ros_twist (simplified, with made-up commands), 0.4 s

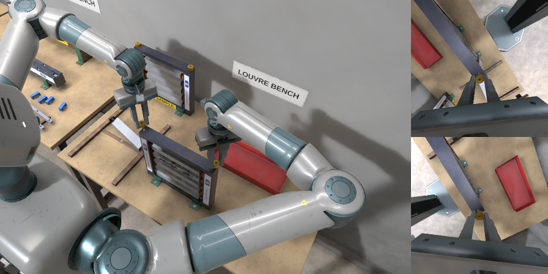R 489 -201 1085, 0 -1 -100, 79 -62 0, 24. L 488 107 1084, 0 0 -100, -89 45 0, 24. Base. Camera 0 -437 1902, 54 31 -79, 53 -84 3

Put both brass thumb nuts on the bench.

right_twist: {linear: {x: -0.020, y: -0.174, z: -0.037}, angular: {x: 0.01, y: -0.01, z: -1.58}}
right_gripper: {position: 0.000}
left_twist: {linear: {x: -0.041, y: 0.165, z: -0.013}, angular: {x: -0.01, y: 0.00, z: -1.50}}
left_gripper: {position: 0.000}
cmd_vel: {linear: {x: 0.000, y: 0.000}, angular: {z: 0.000}}
